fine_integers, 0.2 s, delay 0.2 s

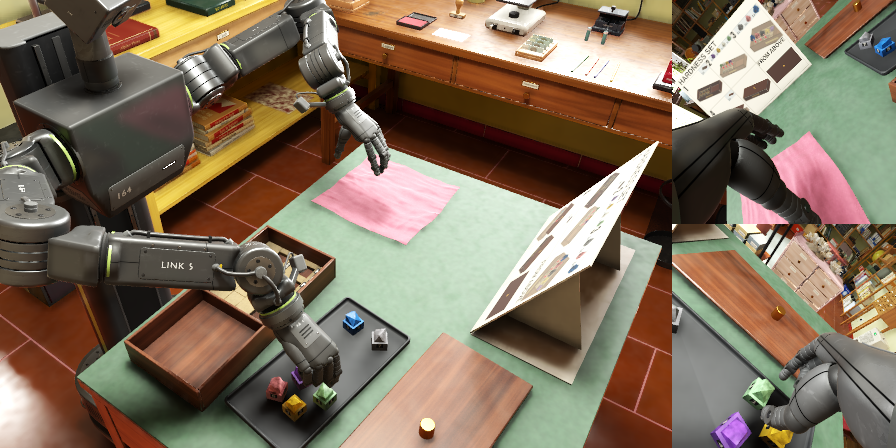R 661 -153 890, 0 0 -100, 100 -7 0, 20, tips 13 17 104, 13 62 105, 5 36 63, -8 34 56, -18 33 50. L 461 259 970, 0 0 -100, -100 0 0, 81, tips 13 10 103, 18 -89 104, 3 -90 105, -11 -90 102, -24 -88 86. Base. Camera 984 -570 1630, -44 63 -64, 82 57 0
66071,-15315,88952,-22945,-21437,-17,1996,1272,1664,10437,1283,6195,10543,516,3644,6269,-842,3370,5558,-1795,3298,5041,46129,25933,97007,22203,-22195,-12,8060,1265,1037,10329,1772,-8905,10425,337,-8955,10525,-1053,-9011,10210,-2366,-8789,8573,0,0,0

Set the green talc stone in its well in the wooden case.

67189,-15302,85174,-22582,-21804,9,2008,1287,1648,10437,1277,6202,10540,529,3648,6309,-847,3369,5563,-1753,3221,4997,46136,25922,97004,22202,-22193,-15,8060,1265,1037,10329,1772,-8905,10425,337,-8955,10525,-1053,-9011,10210,-2366,-8789,8573,11,-13,0
